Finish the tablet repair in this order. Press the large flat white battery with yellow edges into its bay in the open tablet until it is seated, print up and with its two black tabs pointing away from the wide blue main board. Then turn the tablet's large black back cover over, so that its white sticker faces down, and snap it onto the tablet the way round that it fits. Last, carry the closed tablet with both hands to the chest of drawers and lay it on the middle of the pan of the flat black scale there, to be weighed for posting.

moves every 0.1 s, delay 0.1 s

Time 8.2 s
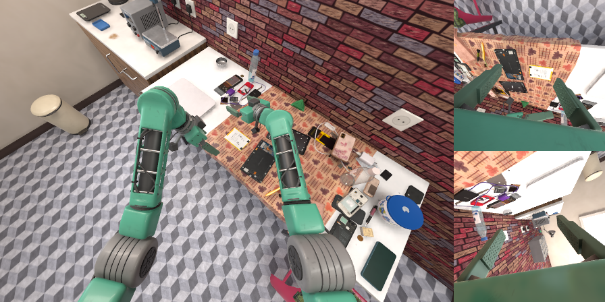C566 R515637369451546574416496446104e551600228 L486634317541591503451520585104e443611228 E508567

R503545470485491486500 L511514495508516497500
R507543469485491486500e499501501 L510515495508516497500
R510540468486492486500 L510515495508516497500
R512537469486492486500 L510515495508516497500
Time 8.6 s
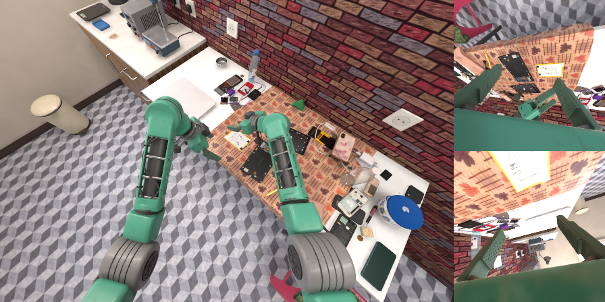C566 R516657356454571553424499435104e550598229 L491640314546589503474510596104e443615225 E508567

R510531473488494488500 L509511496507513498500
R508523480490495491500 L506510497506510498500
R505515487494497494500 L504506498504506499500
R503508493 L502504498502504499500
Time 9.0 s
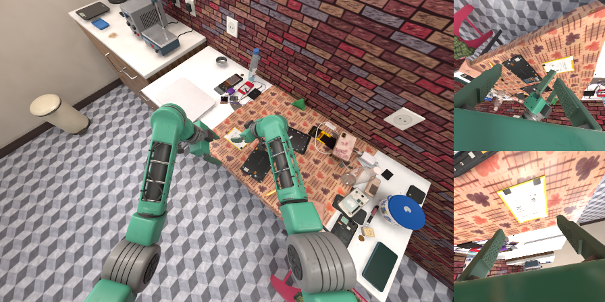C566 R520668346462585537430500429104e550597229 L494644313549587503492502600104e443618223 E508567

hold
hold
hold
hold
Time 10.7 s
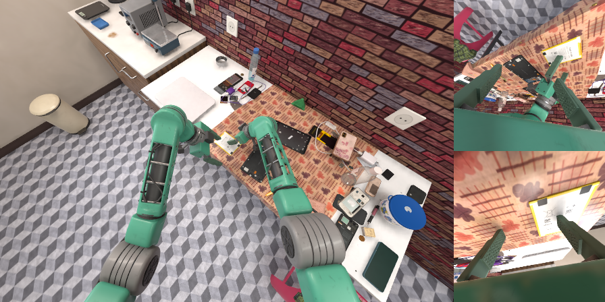C566 R515680350463587533432499427104e547597239 L495644312550586503495500600104e443617223 E508567

R500505499501500499500
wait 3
R497492496e499508490
R492481491e497510482
R479478479501500498500 Le500501500
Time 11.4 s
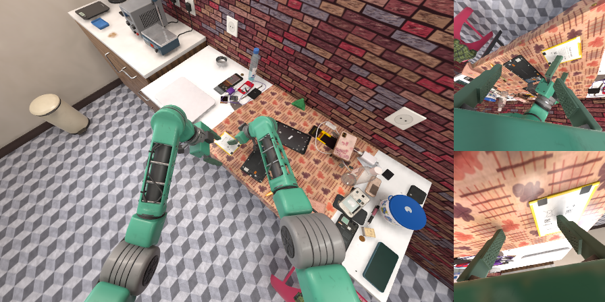C566 R515679349463587533432499427104e547597238 L495644312550586503495500600104e443617222 E508567

R469486470501499498500
R473497473
R485499485501499500500
R497499497
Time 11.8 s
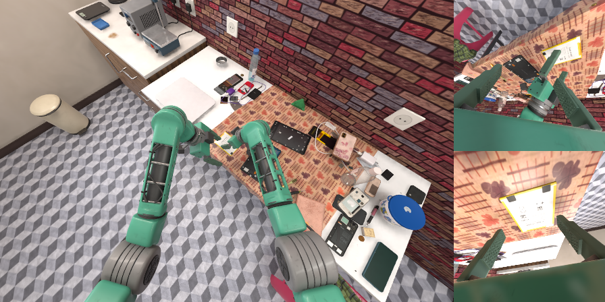C566 R507674342464587534432501426104e544603227 L495644312550586502495500600104e443618223 E508567

hold
hold
hold
hold
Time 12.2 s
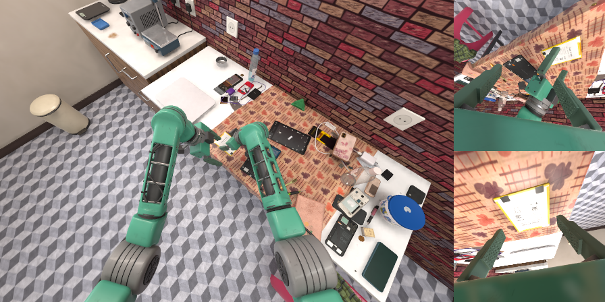C566 R505674340464587534433501426104e544604226 L495644312550586503495500600104e443618223 E508567

R495509505499500500500
R490518508499500501500
R490521508
R495516504
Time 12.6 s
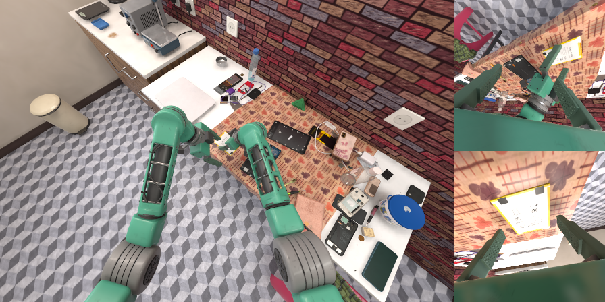C566 R503677341464587533433500426104e543603229 L495644312550587502495500600104e443618223 E508567

R500510500
R501506499
hold
hold
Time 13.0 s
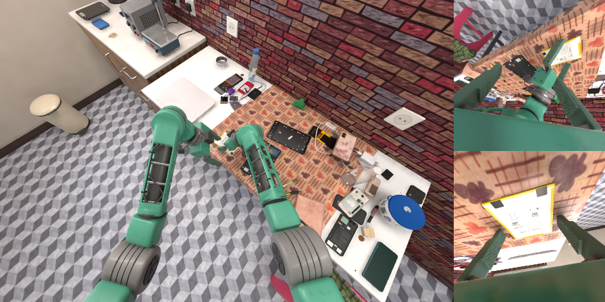C566 R502681342463587534433500426104e543603231 L495644312550587502495500600104e443618223 E508567

R500504499500500500490
R500504499500500500490
R500504499499500500490
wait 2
R500503499500500500490
R499502498500500500493
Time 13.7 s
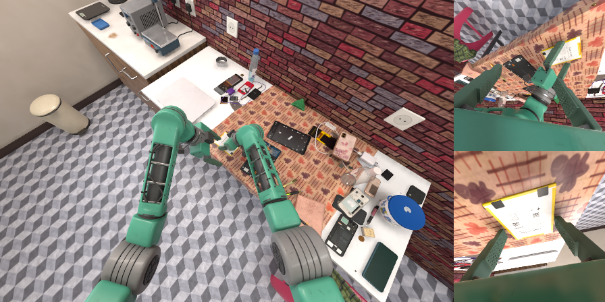C566 R502681342463587534433500426095e543603231 L495644312550586503495500600104e443618223 E508567

hold
L500500500
R500502499499500500495
hold
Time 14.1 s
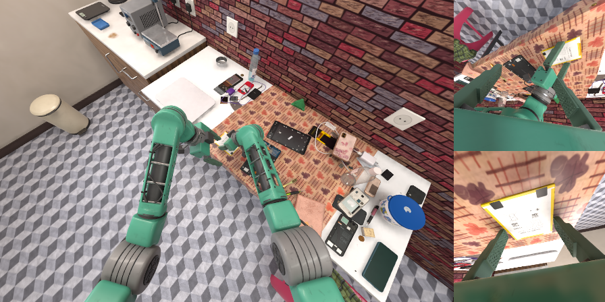C566 R502681342463587534433500426091e543603231 L495644312550586503495500600104e443618223 E508567

hold
hold
R500495498
R503488497500502500500
R511482495500511500500
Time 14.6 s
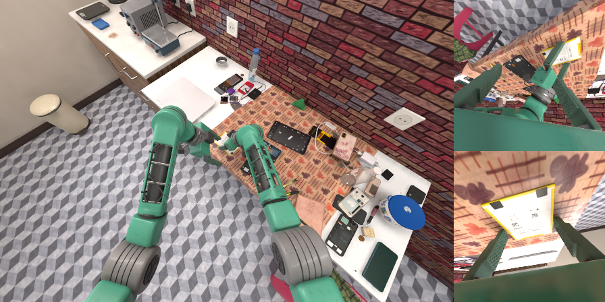C566 R502681342463587533433500426090e543603231 L495644312550587503495500600104e443618223 E508567

R522483490500521500500
R529487486500527500500
R531489484500529500500
R531490485500530500500
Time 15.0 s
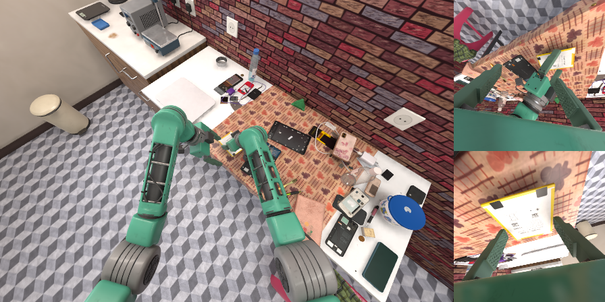C566 R509675339471587541418500443090e545606221 L495644312550586502495500600104e443618223 E508567

R531489486500530500500
R531492485500529500500
R531494484500529500500
R532498483500530499500
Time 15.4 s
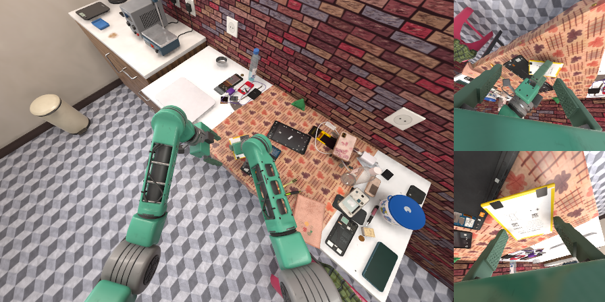C566 R520672333489587549402499478090e546608210 L495644312550586502495500600104e443618223 E508567

R532501483500530499500
R532504482500530500500
R532505482500530500500
R532504481500529500500
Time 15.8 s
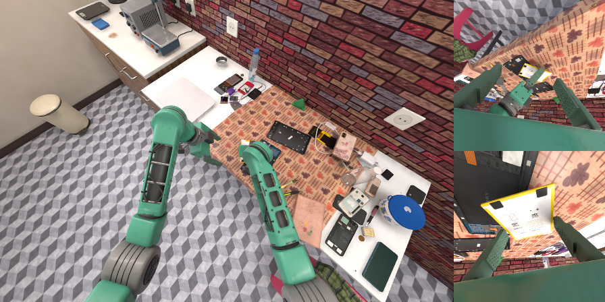C566 R532672326508587549401500517090e547609203 L495644312550586502495500600104e443618223 E508567

R530505482500529500500
R526505484500525500500
R520503487500520500500
R513502492500512500500
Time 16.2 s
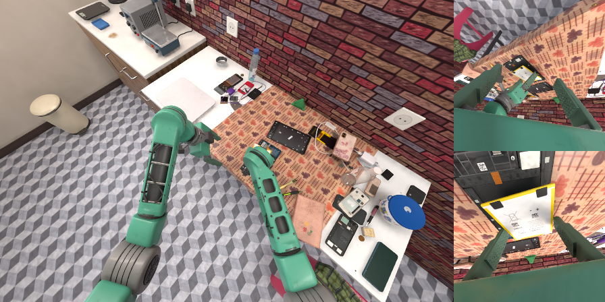C566 R544673319525587543414500551090e548609200 L495644312550586502495500600104e443618223 E508567

R506501496499506500500
hold
hold
hold
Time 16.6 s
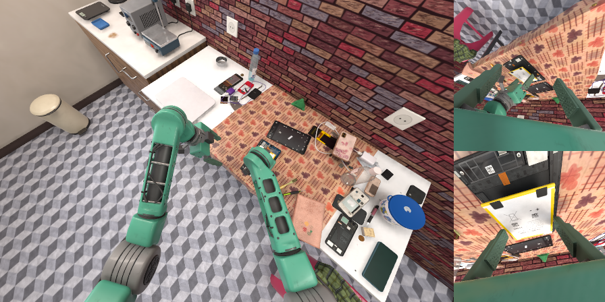C566 R547674317530587539421500561090e548609200 L495644312550587502495500600104e443618223 E508567

hold
R500502500
R500505500
R499509500
R499511501
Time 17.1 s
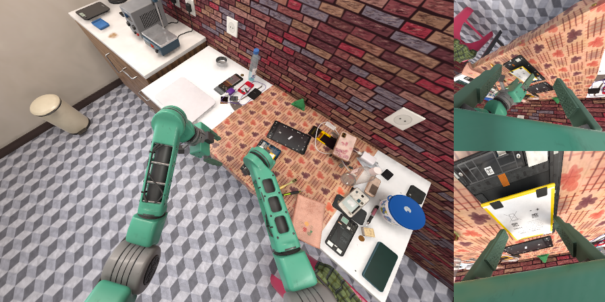C566 R547675317530587539420500561090e548609200 L495644312550587503495500600104e443618223 E508567

R499510501
R499507501
R500505500
R500504500
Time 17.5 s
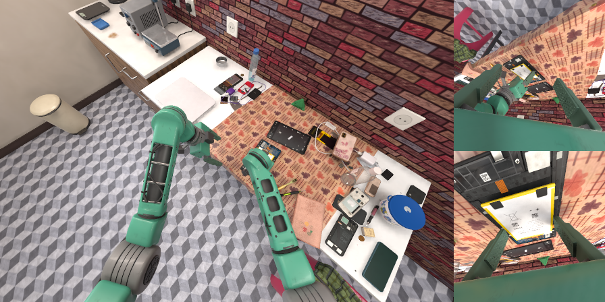C566 R547679317530587539420500561090e548610201 L495644312550587503495500600104e443618223 E508567

hold
R500501500500500500510
R500500500500500500508
hold
R500500500
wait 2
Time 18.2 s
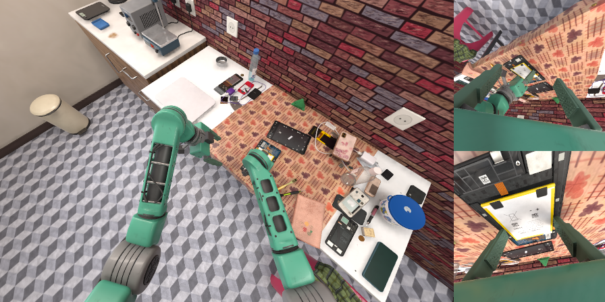C566 R547680317530587539420500561090e548610201 L495644312550587502495500600104e443618223 E508567

hold
hold
R500500500500500500460
R500500500500500500460
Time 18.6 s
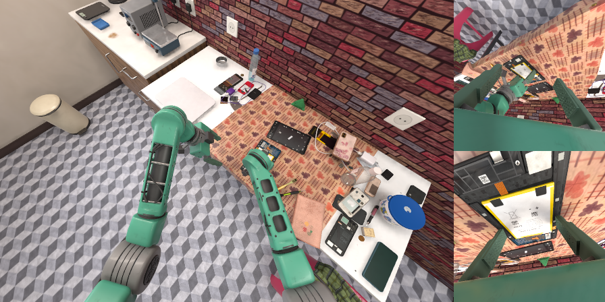C566 R547679317530587539420500561098e548610201 L495644312550587502495500600104e443618223 E508567

R500500500500500500462
hold
hold
hold
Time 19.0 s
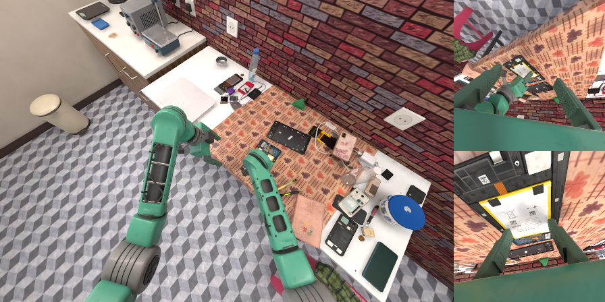C566 R547679317530587539420500561064e548610201 L495644312550587502495500600104e443618223 E508567

hold
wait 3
R500502499
R500505499
R500507498
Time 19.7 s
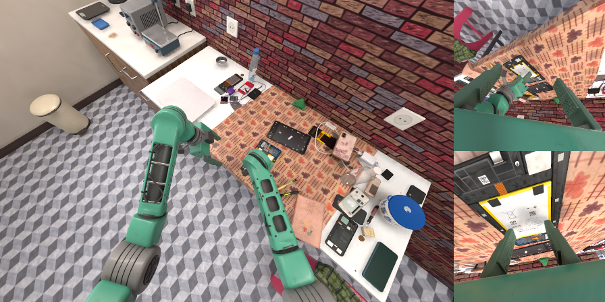C566 R547680317530587539420500561056e548610201 L495644312550587502495500600104e443618223 E508567

R500508498
R500507498
R500509498
R500512497
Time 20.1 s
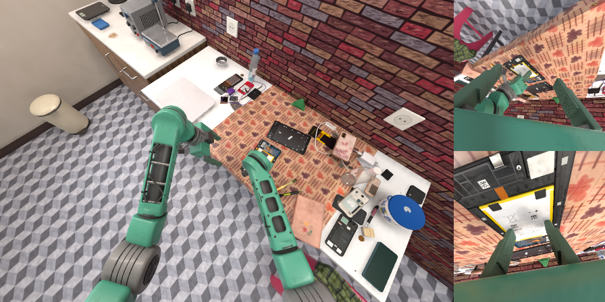C566 R547681317530587540420500561056e548611201 L495644312550586503495500600104e443618223 E508567

R500515496
R500516496
hold
hold
R500505496
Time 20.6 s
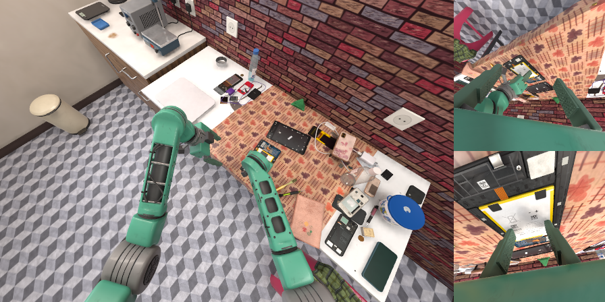C566 R547681317530586540420500561056e548611201 L495645312550586503495500600104e443618223 E508567

R502493497499500501490
R511480501499499501490
R523469507500499500460
R538475514500498500460
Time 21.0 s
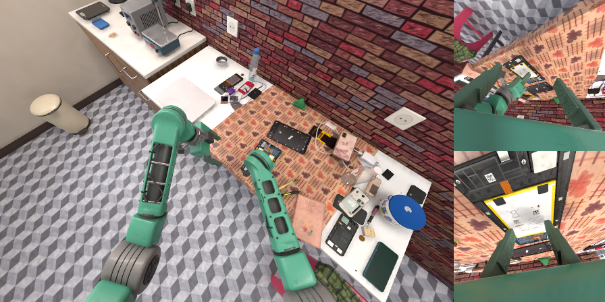C566 R549677317530587540420500560056e548610200 L495644312550587502495500600104e443618223 E508567

R548490516500498500460
R553501516500497500500
R555502516500497500500
R554502516500497500500
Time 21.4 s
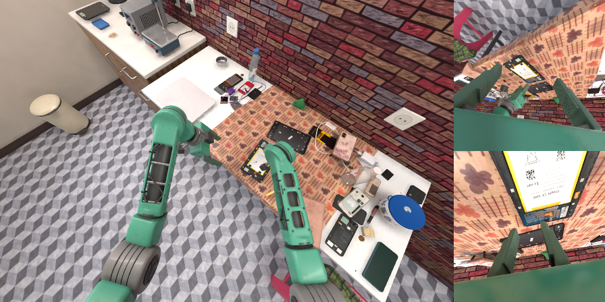C566 R567673323528587540418500557038e552609202 L495644312550586503495500600104e443618223 E508567

R555501517
R554503516500498500500
R555503516500497500500
R554502516
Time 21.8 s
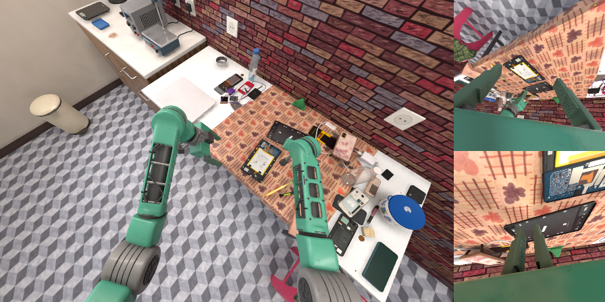C566 R588674329527587541416500555015e557609209 L495644312550586503495500600104e443618223 E508567

R553502515500498499500
R545501513500498499500
R536502510
R521501506501499500500
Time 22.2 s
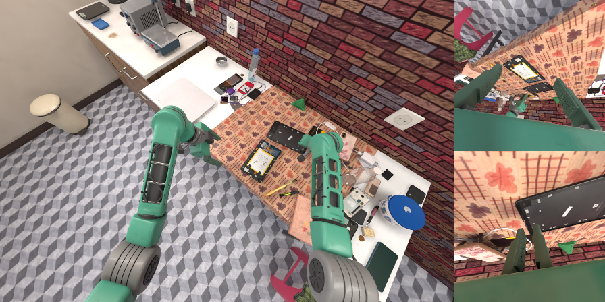C566 R606675334526587542415500552015e564606217 L495644312550586503495500600104e443618223 E508567

R510501503
hold
hold
hold
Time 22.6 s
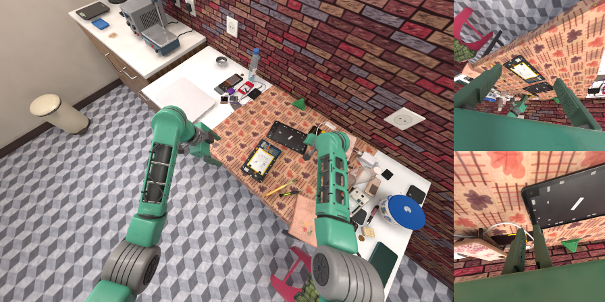C566 R611675335525587542414500552015e566606219 L495644312550587503495500600104e443618223 E508567

R499513501
R498525501
R498530500
R499520501
R500512501
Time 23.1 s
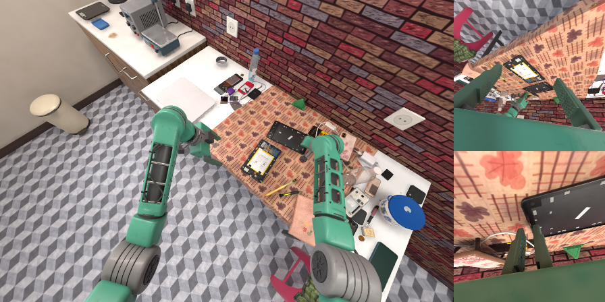C566 R610682336525587542414500552015e566607221 L495644312550587503495500600104e443618223 E508567

hold
hold
hold
R500504498500500500485
hold
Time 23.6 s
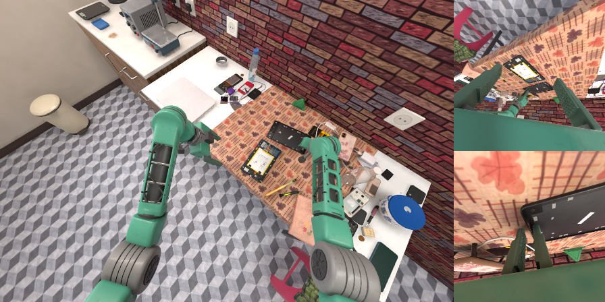C566 R610684336526587543414500552015e567607221 L495644312550586503495500600104e443618223 E508567

hold
hold
hold
hold
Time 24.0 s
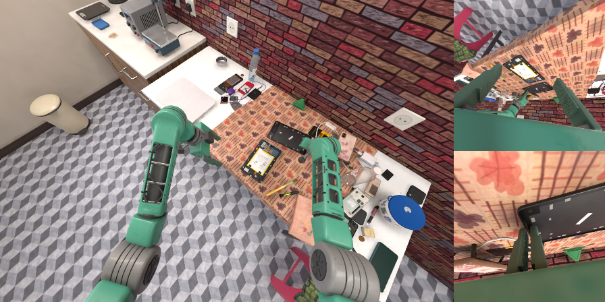C566 R610685336525587543414500551004e567607221 L495644312550587503495500600104e443618223 E508567

hold
hold
hold
hold
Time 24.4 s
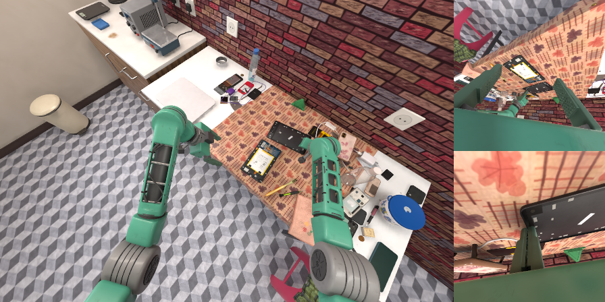C566 R610685336526587543414500552000e567607221 L495644312550586503495500600104e443618223 E508567

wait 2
R500494499
R499485499500499498500
R495469499501496493500
R489457499503493486500
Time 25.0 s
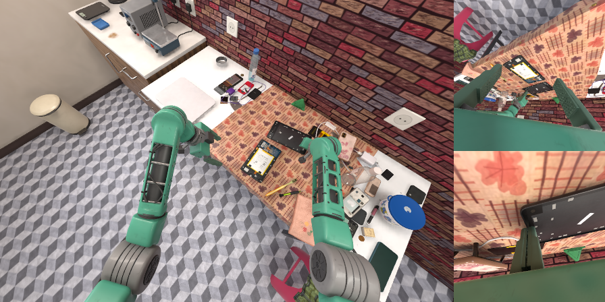C566 R610684336526587543414500551000e566607220 L495644312550587502495500600104e443618223 E508567

R484450498504490481500
R482451498504488478500
R482453498505488477500
R482455499505488476500
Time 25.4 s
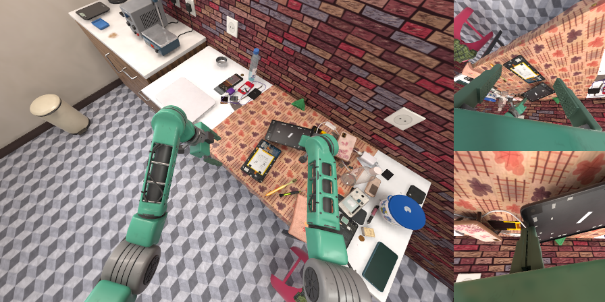C566 R605666335538578550411518541000e560609211 L495644312550587502495500600104e443618223 E508567

R481458498505488476500
R480460498505488477500
R480461498505488477500
R480462499505488477500
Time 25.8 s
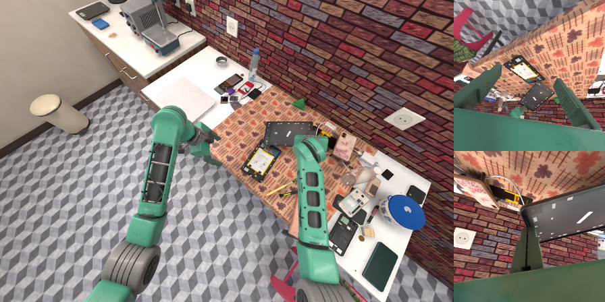C566 R598649334551560561415543529000e556612201 L495644312550587502495500600104e443618223 E508567

R479463499505487476500
R478466499505488476500
R478470498505488477500
R477472498505488477500
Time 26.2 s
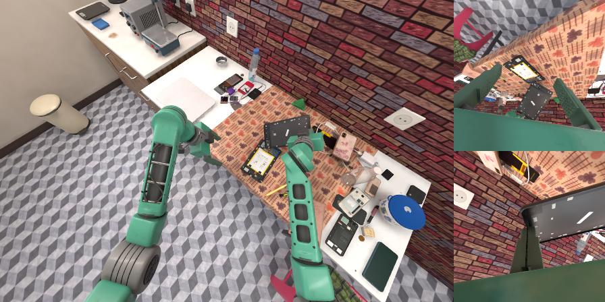C566 R590635334556540573428567519000e553615193 L495644312550587502495500600104e443618223 E508567

R477474498505487477500
R476477498505487476500
R476481498506487477500
R475484498506488477500
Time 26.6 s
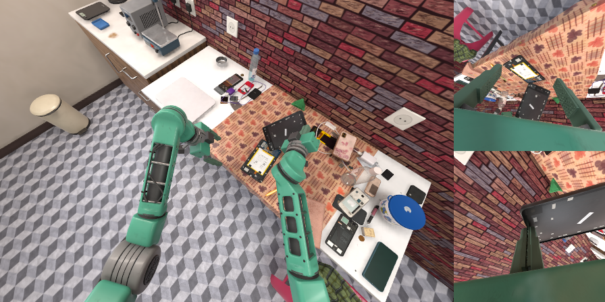C566 R581625333552518584449585513000e553617185 L495644312550587502495500600104e443618223 E508567

R475488497505488477500
R474492497505488476500
R474497497505487476500
R474502496505487476500
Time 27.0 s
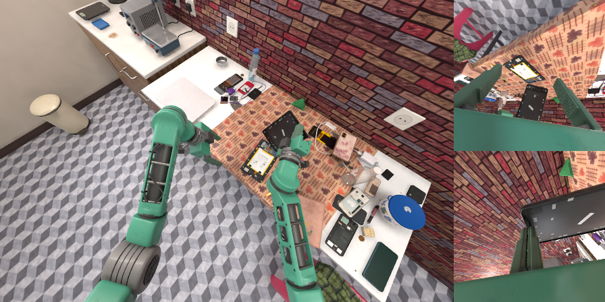C566 R571620332540499592474596513000e553621179 L495644312550587502495500600104e443618223 E508567

R474507496505488477500
R474512496505488478500
R477513497505490481500
R481512498504491484500
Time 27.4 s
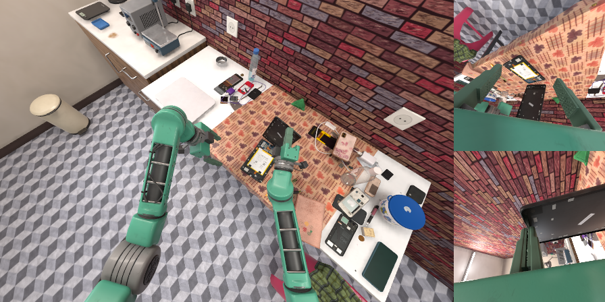C566 R562623330522483596501599517000e553628175 L495644312550587502495500600104e443618223 E508567

R488508498502495489500
R494505499501497494500
hold
hold
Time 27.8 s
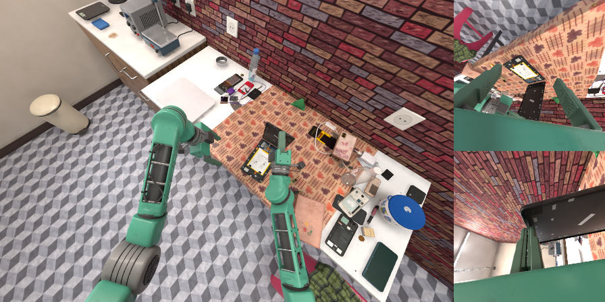C566 R556626330512478597515597520000e553632174 L495644312550587503495500600104e443618223 E508567

hold
R500503501
R501507502
R501508502
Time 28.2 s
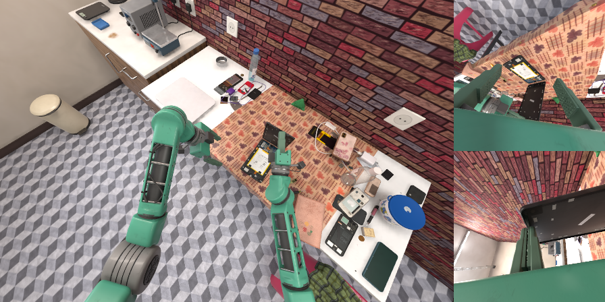C566 R556627330511477597515597521000e553633174 L495644312550587502495500600104e443618223 E508567

R501507501
hold
R500502500500500500518
hold
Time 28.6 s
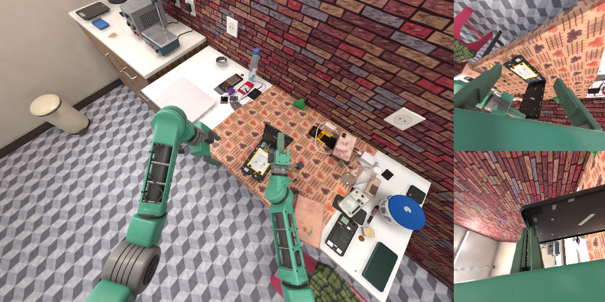C566 R557630330511477597515597521000e553633175 L495644312550587503495500600104e443618223 E508567

hold
hold
hold
hold
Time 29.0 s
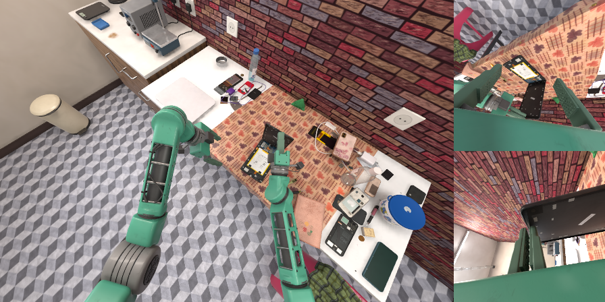C566 R557630330511477597516597521009e553633175 L495644312550587502495500600104e443618223 E508567

hold
hold
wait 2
R496501489499500500536
R491503479498500501500
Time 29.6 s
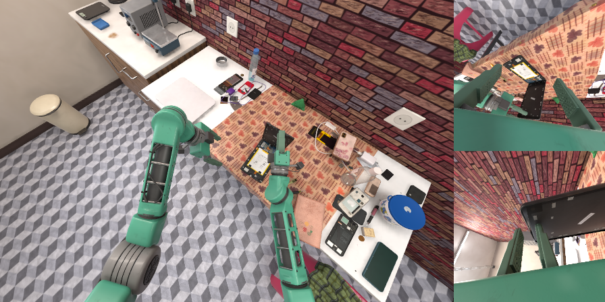C566 R557630330511477597516597521024e553633175 L495644312550587502495500600104e443618223 E508567

R485508471496500503500
R481512471494500504500
R478515471493500505500e507486474 Le500501500
R477519470492500506500
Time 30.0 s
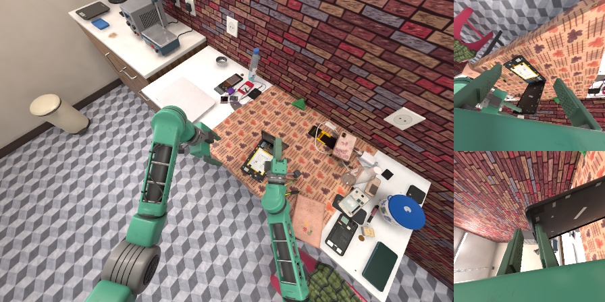C566 R552632321512482598513598516027e554631166 L495644312550587502495500600104e443618223 E508567

R477525470491500507500
R478530472490500507500
R481532475491500507500
R483533478491500507500
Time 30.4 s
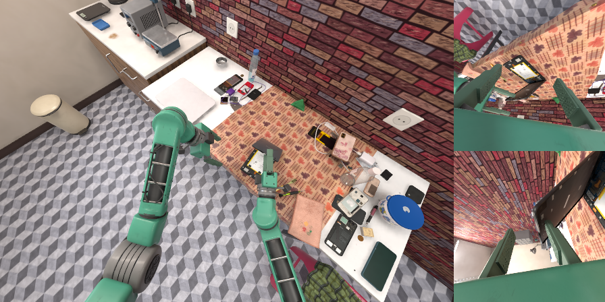C566 R543642310513495599504600505060e558627158 L495646312550587502495500600104e443619223 E508567

R486534481491500507500
R487535484491500506500
R491534487492500506500
R492531490494500505500
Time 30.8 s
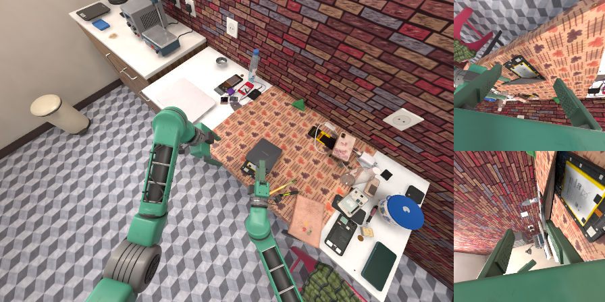C566 R537655302513507599496600493060e562625155 L495645312550587502495500600104e443619223 E508567

R495527493495500504500
R496524495495500504500
R498520497494500505500
R498518498492500506500
